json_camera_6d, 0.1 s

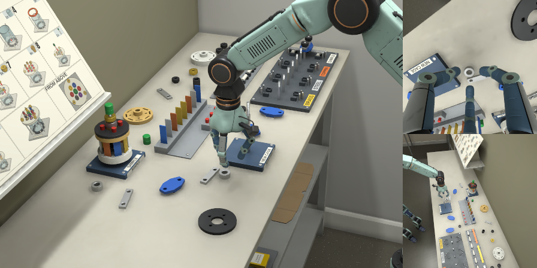R 71 56 1620, 4 85 52, -99 12 -12, 42, tips 0 -29 147, 25 14 147, -25 15 147. Base. Camera 977, -4 -85 -52
{"arm": {"position": [0.071, 0.056, 1.620], "rotation": [0.167, 0.512, -0.843, -0.985, 0.121, -0.121], "gripper": 0.042, "thumb": [0.000, -0.029, 0.147], "index": [0.025, 0.014, 0.147], "middle": [-0.025, 0.015, 0.147]}, "base": [0.000, 0.000, 0.000]}

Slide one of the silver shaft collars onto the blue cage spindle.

{"arm": {"position": [0.061, 0.059, 1.642], "rotation": [0.020, 0.527, -0.849, -0.999, 0.038, 0.000], "gripper": 0.042, "thumb": [0.000, -0.029, 0.147], "index": [0.026, 0.015, 0.147], "middle": [-0.025, 0.015, 0.147]}, "base": [0.000, 0.000, 0.000]}
